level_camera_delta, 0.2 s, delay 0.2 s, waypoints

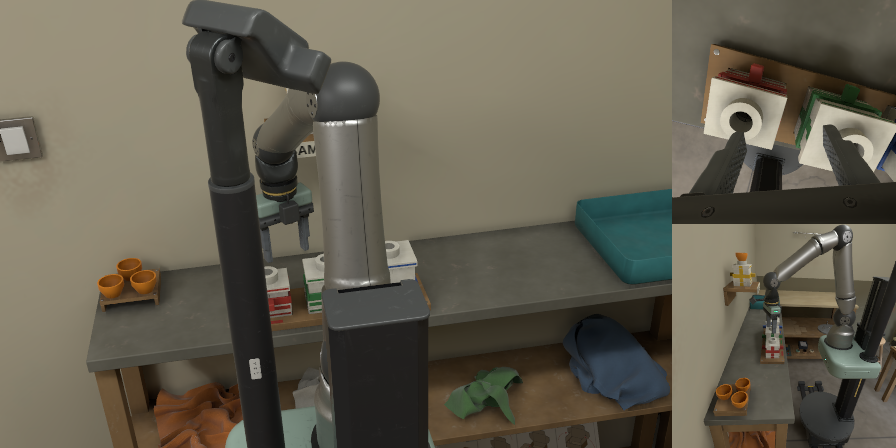R -140 795 1335, 1 100 0, 88 -1 48, 66. Base. Camera 936, -3 49 87, 100 6 0

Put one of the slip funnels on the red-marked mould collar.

R390510490500475501500 B500500500
